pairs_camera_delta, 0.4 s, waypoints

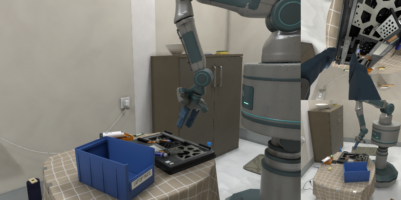R 140 116 1071, -35 86 37, -80 -6 -60, 41. Camera 420, -3 -98 -18

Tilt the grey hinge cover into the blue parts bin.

position x=+1 y=+12 z=+2 rotation rx=-0.1 ry=-0.1 rz=+0.0
